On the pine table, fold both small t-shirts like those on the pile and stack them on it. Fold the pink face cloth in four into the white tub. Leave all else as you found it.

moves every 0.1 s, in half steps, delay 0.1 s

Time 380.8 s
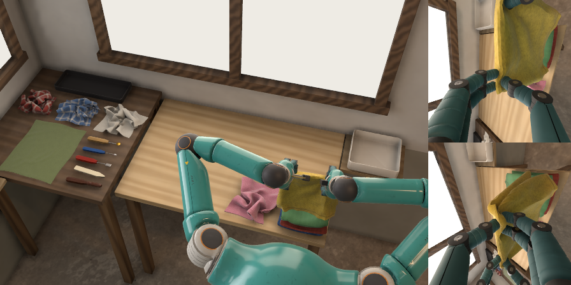C548 R589826506500573568482567428000t500493643i512510645m488508645e663782452 L561826513533573559481567428001t500509643i512491646m488490646e478795517

R512502544 L510502544
R516504564 L516504564
R518502576 L520502576
R520502584 L520502584
R522502586 L520502588
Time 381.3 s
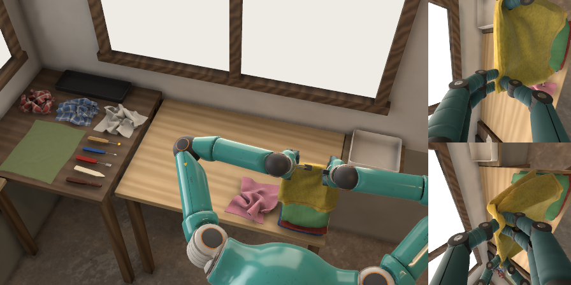C548 R592826518500573568482567428000t500493643i512510645m488508645e663785453 L564826525533573559481567428001t500509643i512491646m488490646e476799517

R522502584 L520502586e500510502
R522504580 L520504580e506508502
R518510572 L520510574e508512504
R516516566 L518516568e510514504
R516526562 L516524564
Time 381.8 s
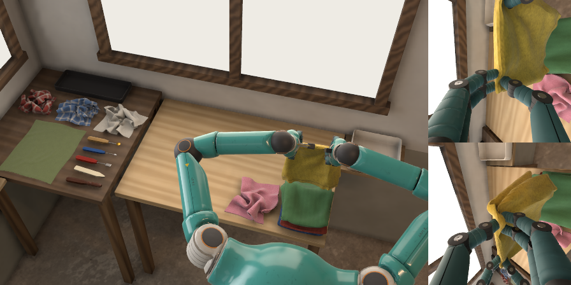C548 R598827540500573568482567428000t500493643i512510645m488508645e660790459 L569827548533573559481567428001t500509643i512491646m488490646e477802518

R514524560 L516526560
R514530554 L512532552
R512532546 L510530544
R506534530e490512512 L508534530
R502538514 L504538516
